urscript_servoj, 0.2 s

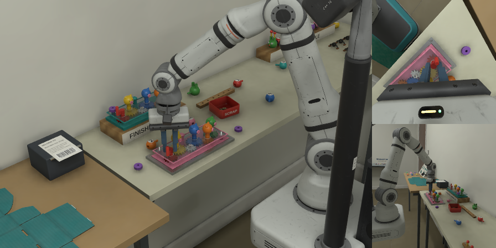R joints -32 14 117 1 48 -111, 434 254 54, 1 0 -100, 61 79 1, 18. Torso joints 341. Camera -601 1118 945, 64 -57 -52, -68 -73 -3
servoj([-0.5566, 0.2418, 2.0388, 0.0210, 0.8425, -1.9402])
rq_move(214)
set_torso([0.341])

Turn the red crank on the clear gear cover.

servoj([-0.5554, 0.2400, 2.0422, 0.0230, 0.8407, -2.3610])
